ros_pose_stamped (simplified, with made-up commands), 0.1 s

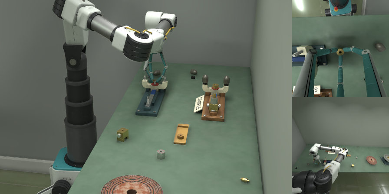R 381 -50 30, 0 1 -100, 62 79 0, 19, tips 0 -16 198, 13 8 199, -14 9 198. Base. Camera 481 -2004 795, -6 91 -40, 100 7 -1
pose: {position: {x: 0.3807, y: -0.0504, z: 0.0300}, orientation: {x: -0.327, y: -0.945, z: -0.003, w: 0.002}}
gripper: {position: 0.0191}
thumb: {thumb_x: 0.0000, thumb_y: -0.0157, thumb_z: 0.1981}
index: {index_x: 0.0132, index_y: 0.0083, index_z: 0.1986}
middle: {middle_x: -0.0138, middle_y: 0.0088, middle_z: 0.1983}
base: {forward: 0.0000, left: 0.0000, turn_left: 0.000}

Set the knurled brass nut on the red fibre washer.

pose: {position: {x: 0.3835, y: -0.0780, z: 0.0668}, orientation: {x: -0.389, y: -0.921, z: 0.001, w: 0.000}}
gripper: {position: 0.0045}
thumb: {thumb_x: 0.0000, thumb_y: -0.0013, thumb_z: 0.1932}
index: {index_x: -0.0048, index_y: -0.0034, index_z: 0.1907}
middle: {middle_x: 0.0039, middle_y: -0.0029, middle_z: 0.1905}
